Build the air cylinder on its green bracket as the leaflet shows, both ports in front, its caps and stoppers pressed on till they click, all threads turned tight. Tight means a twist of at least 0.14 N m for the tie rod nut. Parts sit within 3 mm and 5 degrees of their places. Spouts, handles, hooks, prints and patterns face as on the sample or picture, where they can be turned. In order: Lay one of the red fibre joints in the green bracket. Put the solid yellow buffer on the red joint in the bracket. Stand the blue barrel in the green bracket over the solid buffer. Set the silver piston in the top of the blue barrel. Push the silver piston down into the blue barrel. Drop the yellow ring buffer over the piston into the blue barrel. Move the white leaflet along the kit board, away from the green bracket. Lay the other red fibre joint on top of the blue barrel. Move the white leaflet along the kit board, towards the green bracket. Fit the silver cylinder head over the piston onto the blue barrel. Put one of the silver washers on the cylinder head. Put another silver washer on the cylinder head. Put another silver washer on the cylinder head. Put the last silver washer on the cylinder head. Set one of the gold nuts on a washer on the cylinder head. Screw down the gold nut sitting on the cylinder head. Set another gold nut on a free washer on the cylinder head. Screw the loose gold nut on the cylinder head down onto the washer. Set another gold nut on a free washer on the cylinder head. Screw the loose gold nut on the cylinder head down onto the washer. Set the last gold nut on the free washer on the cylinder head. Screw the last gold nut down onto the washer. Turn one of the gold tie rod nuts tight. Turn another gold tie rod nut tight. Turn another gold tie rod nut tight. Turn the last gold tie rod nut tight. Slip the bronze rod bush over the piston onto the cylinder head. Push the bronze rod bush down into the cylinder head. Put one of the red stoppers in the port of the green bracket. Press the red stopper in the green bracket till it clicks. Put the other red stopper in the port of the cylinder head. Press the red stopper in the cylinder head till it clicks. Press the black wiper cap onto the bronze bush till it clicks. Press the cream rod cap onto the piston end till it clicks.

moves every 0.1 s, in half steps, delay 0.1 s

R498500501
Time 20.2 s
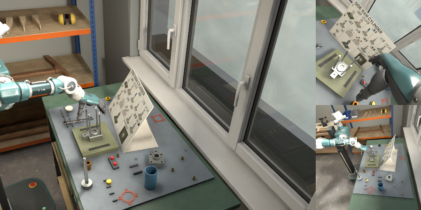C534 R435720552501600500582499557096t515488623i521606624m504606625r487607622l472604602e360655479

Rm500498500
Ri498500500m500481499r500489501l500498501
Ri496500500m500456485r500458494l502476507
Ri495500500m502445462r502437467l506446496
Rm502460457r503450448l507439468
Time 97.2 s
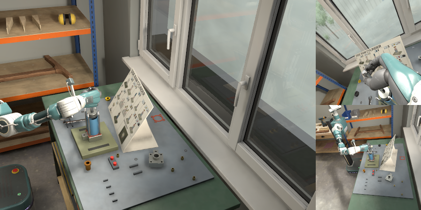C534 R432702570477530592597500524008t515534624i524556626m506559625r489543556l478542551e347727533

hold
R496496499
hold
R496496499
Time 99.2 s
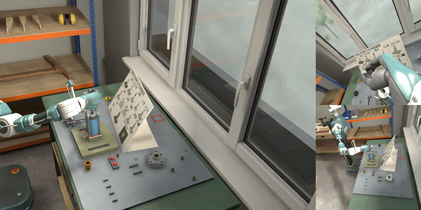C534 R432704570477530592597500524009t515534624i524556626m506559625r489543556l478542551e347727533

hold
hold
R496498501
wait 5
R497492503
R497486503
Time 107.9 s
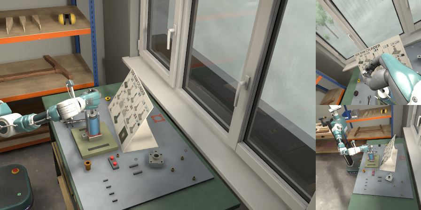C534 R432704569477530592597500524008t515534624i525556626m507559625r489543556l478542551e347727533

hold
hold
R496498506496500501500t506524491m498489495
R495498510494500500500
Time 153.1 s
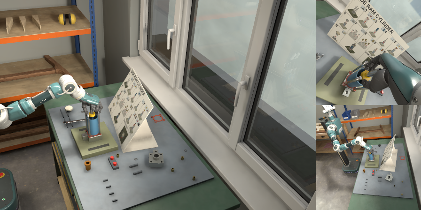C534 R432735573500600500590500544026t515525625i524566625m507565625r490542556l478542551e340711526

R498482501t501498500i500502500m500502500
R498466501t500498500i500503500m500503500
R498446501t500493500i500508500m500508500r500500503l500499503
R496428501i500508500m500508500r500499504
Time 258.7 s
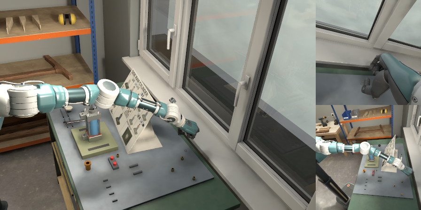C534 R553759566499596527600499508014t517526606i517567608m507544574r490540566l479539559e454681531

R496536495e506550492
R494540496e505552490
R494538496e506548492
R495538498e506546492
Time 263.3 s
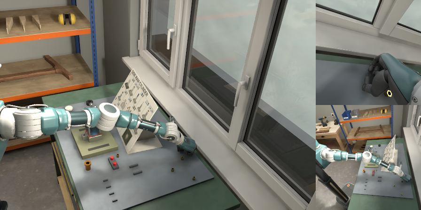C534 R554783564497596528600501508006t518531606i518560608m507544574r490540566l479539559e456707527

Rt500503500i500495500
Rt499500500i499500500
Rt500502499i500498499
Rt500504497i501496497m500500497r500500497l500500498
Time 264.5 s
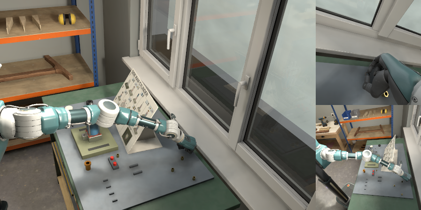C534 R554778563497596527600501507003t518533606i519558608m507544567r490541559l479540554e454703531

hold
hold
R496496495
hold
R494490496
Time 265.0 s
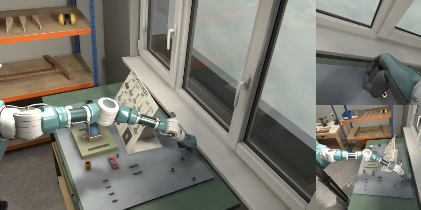C534 R554777563497596527600501507003t518533606i519558608m507544566r490541559l479541554e454702531

R494474496
R487454494
R474434486e475444538
R457424479
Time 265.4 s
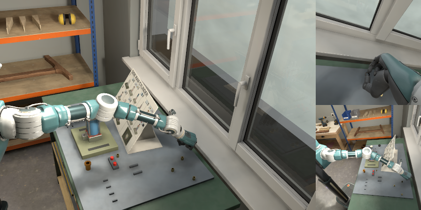C534 R552769562497596527600501507003t518533606i519558608m507544566r490541559l479541554e450695537

R441420470i500496498m500500501
R434422464
R432422462t500502498i501495497m500500499r499501499l500500499
R430424463t500503498m500501498r499501498l500501498
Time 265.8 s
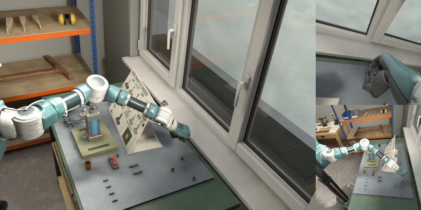C534 R539753556498596528600500507003t518533606i518558608m507544567r490541559l479541553e438680548

R430424463t500504498i501494497m500500497e449438524
R432424462m500501498r500501498e452442519
R431424461l500500499e450446515
R432426464m500500499
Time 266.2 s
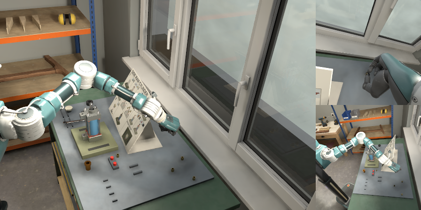C534 R525737549498596527600500507004t518533607i518558608m507545564r490543557l478541552e426667553

R438434469t500505497m500500499
R450444473
R463460479501500502500
R476476485t500503498
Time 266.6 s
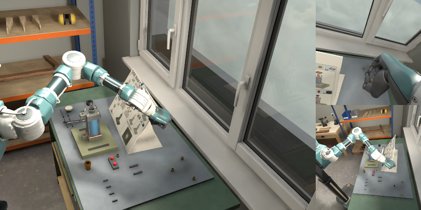C534 R515726544497596527600501507004t518533607i518558608m507545563r490543556l478541551e417659555

R489488493t500501499i501496498
R495496498i501497498m500500502r500500501l501500501
Rm500499503l501500502
Rr500499502l501499502
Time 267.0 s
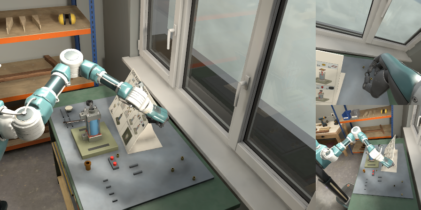C534 R513724543497596527600501507004t518533607i519558608m507545564r490543557l478541552e416658555

Rm500499502
hold
R501500497
R502500499
hold
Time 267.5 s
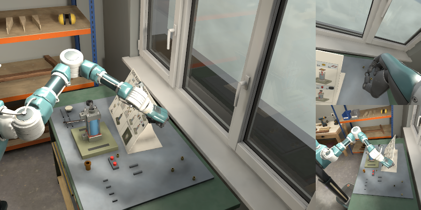C534 R514724543497596527600501507003t518533607i519558608m507544566r490542559l479540553e417658555

hold
hold
B501501499
B505504497
B511508495
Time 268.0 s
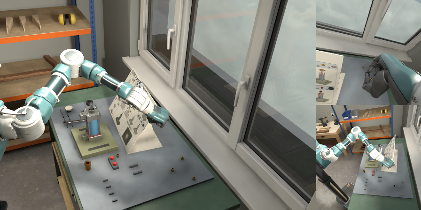C534 R514725543497596528600501507003t518533607i519558608m507544566r490542559l479540553e416658555

B517513492
B522517489
B527520486
B531523484
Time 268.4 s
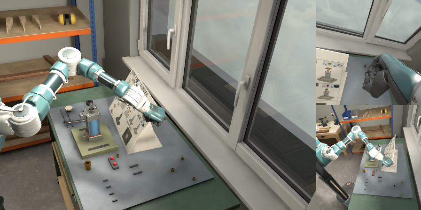C534 R509724547498596527600501504003t518533607i519558608m507544566r490542559l479540553e412658562

B536527482
B540530480
B545533478
B548535476
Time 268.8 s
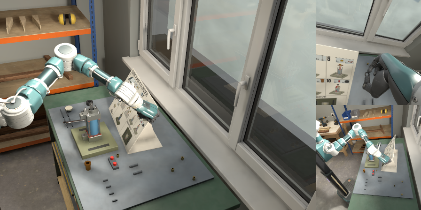C534 R500724553499596528600501498003t518533607i519558608m507544566r490542559l479540553e404658573

B551538474
B554540472
R499500496 B557541471
B559542470
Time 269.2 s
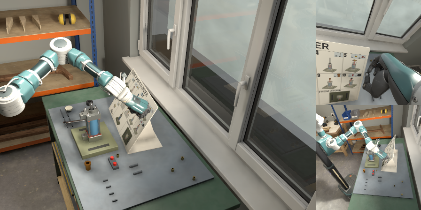C534 R489724562502596528600501490003t518533607i519558608m507544566r490542559l479540553e395658590

B560544470
B561545469
B561545469
B561544469
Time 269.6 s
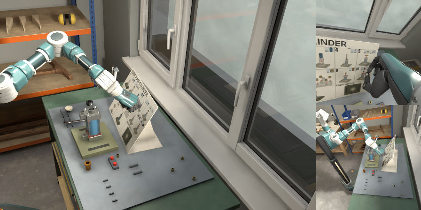C534 R478725573504596527598501481003t518533607i519558608m507544566r490542559l479540553e387659610

B561544470
B560543470
B558542470
B556541471
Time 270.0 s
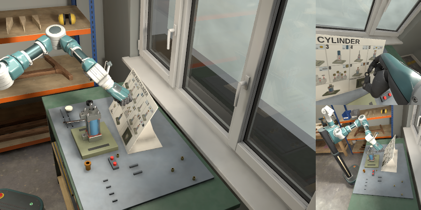C534 R468725586506596527596501473003t518533607i519558608m507544566r490542559l479540553e381659630

B554540473
B551537475
B547535476
B543532478
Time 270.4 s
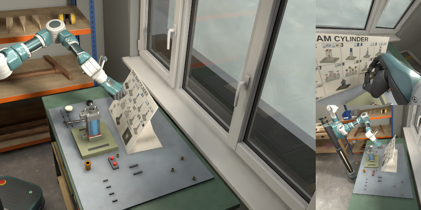C534 R460725597509596526594501466003t518533607i519558608m507544566r490542559l479540553e376658648

B539529480
B535526482
R497498499 B530523484
B525519487
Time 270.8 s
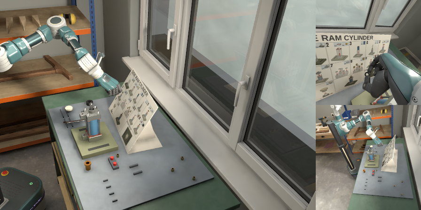C534 R455725605510596526592501460003t518533607i519558608m507544566r490542559l479540553e374658660

Rt500501498i500498499r500500501l500500501 B520515490
B515511493
B510507495
hold
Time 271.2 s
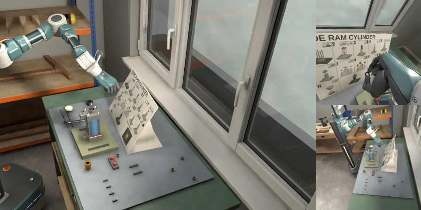C534 R453725609511596525591501458003t518533606i518558608m507544566r490542560l478540554e373658666

hold
hold
hold
hold
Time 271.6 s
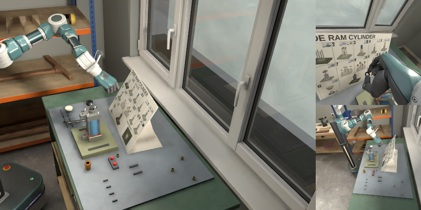C534 R453725609511596526591501458003t518533606i518558608m507544566r490542560l478540554e373658666

R496480499
R492462490500498500500
R479460463500496500500
R465470436499494498500
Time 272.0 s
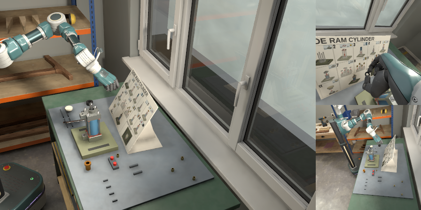C534 R451719607510596525592501460003t518533606i518558608m507544566r490542560l478540554e373655665

R455484414
R450494405502494499500
R447500402500494500500e545486434
R447500402499494498500
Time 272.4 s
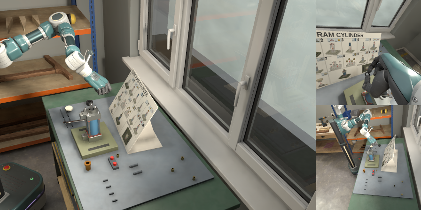C534 R441717588510596526593500463003t518533606i518558608m507544566r490542560l478540554e381652654

R445500403499494498500
R448506406500494500500
R459528425500494500500
R471550449
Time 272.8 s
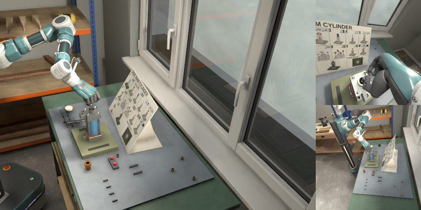C534 R431720569509596526595499468003t518533606i518558608m507544566r490542560l478540554e389652639

R484552474500496500500
R492540490
R496522499
hold
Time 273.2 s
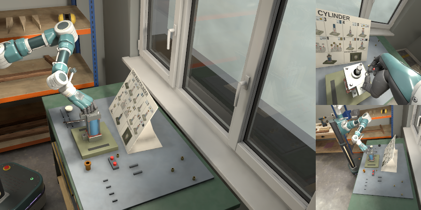C534 R430728566509596526595500469003t518533606i518558608m507544566r490542560l478540554e392655634

hold
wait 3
R499498498
hold
hold
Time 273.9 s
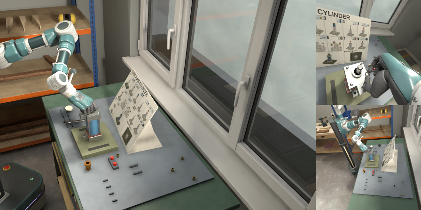C534 R430729566509596526595500469003t518533606i518558608m507544566r490542560l478540554e392656634

hold
R494504496499500496500
R494510494500500494500
R493512492500500494500
R495508491t500501500i501496498
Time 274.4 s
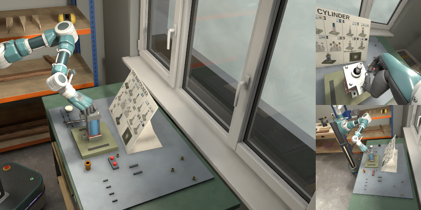C534 R429730565511596526595497469003t518533606i518558608m507544566r490542560l478540554e393656632

R494504496499500498500
hold
hold
hold
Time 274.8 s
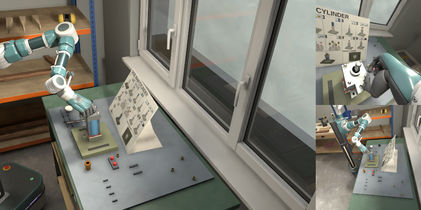C534 R429731564513596525595496469003t518533607i519558608m507544566r490542560l478540554e393656632

R500500500502500506500
R502500499504502511500
R501500497505502513500
R499498496504502511500
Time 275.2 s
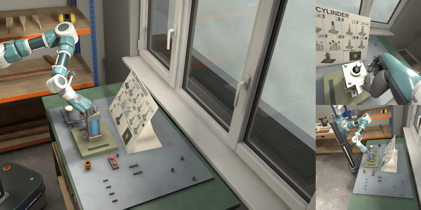C534 R429731564508596527595501468003t518533607i519558608m507544566r490542560l478540554e393657631

R497498497503500508500
hold
hold
hold
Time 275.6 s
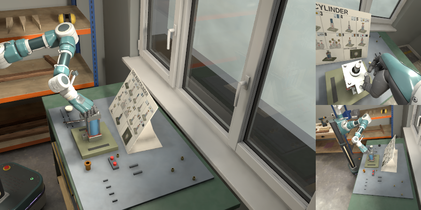C534 R429731564503596528595506468003t518533607i519558608m507544566r490542560l478540554e393657631

R496500499499500503500e501496496
R496504501499498504500
R498506501
R497508499
R497508499
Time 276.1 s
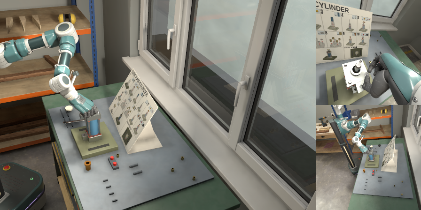C534 R429732564501596528595508469003t518533607i519558608m507544566r490542560l478540554e393656630

R498510501
R498510501
R497508499
R497504499
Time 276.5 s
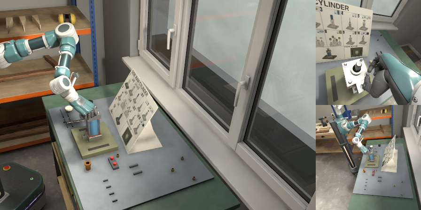C534 R429734564501596528595508469003t518533607i519558608m507544566r490542560l478540554e394657630

hold
Ri500498499
hold
hold
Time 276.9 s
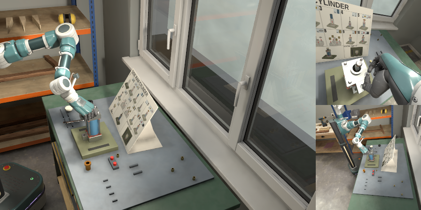C534 R429735564501596528595508469003t518533607i519558608m507544566r490542560l478540554e394657630

Rt500500499i500499500
R497496499t500499500i500501500
R497494499t500498500
R496492499t500497501i500502500
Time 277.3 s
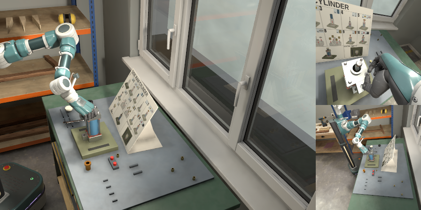C534 R429735564501596528595508469004t518532606i519558608m507544566r490542560l478540554e394657630

R496480501t499495500i499507500m500500504r500500502l500500502
R498466501t499497500m500500506l500499504
R497446499m500500506
R497434499r500500502l501499503
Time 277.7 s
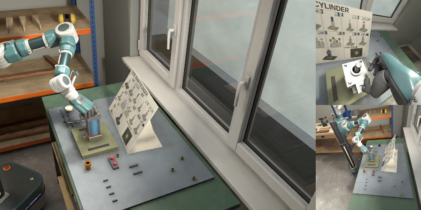C534 R429730564501596528595508469011t517528607i518565608m507543571r490542561l478540557e393655632

R497440499m499500502
R496456499r500500502
R496478499r500500502l500500501
R497492499
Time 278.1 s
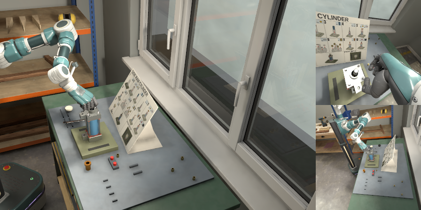C534 R429719564501596528595508469012t517528607i518565608m506543574r490542564l479539559e391653634

Rr500499501
Rr500499501
R499498503t500499500i500502500
R502496518r500499501
R508496540498500501500
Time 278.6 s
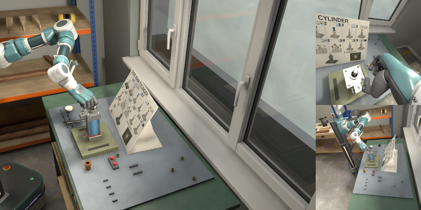C534 R429718565501596528595508469013t517527607i518567608m506543574r490541565l478539560e391653635

R514494565496500501500
R521490586496500499500
R526488599496500499500e455500584
R526488605496500499500e448500582
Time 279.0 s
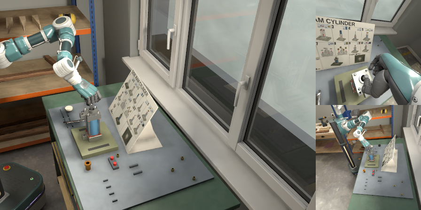C534 R434717579501597526595507469014t517527607i518567608m506543574r490540566l478539560e384653650

R526490605496500499500
R528488605496500499500
R529488606496500499500
R529488606494500500500
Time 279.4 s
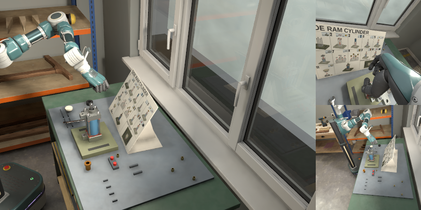C534 R440715602501597522595506469014t517527607i518567608m506543574r490540566l478539560e372655667

R529488606
R529488606496500499500e452518544
R528488605496500499500e458518536
R528488605496500499500e461522533
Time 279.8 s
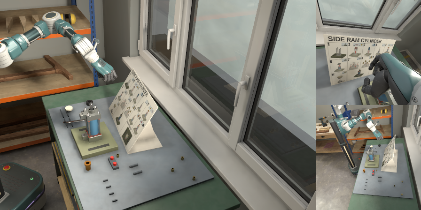C534 R447713624501598519595505469014t517527607i518567608m506543574r490540566l478539560e361659677

R529488606496500499500e467524526
R529486606496500499500e472526523
R529486606495500498500e481528517
R528488605496500499500e489524510
